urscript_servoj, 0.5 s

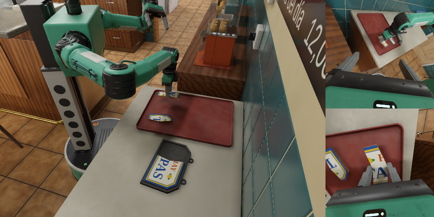R joints 101 54 -107 117 -88 80 -101, 509 -252 63, 0 0 -100, 30 95 0, 42. L joints 68 33 -36 126 -91 83 32, 475 39 309, 20 -75 -62, -81 -48 32, 110. Torso joints 580. Camera 424 -1145 702, 4 77 -64, 100 -7 -1
servoj([1.7542, 0.9478, -1.8670, 2.0473, -1.5443, 1.3951, -1.7560]) # right
rq_move(158) # right
servoj([1.1788, 0.5839, -0.6354, 2.1931, -1.5905, 1.4450, 0.5636]) # left
rq_move(0) # left
set_torso([0.580])

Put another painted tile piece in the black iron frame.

servoj([1.7866, 1.1174, -1.8873, 2.0395, -1.5453, 1.4177, -1.2607]) # right
rq_move(181) # right
servoj([1.1710, 0.5861, -0.6375, 2.1965, -1.5956, 1.4413, 0.5606]) # left
set_torso([0.583])
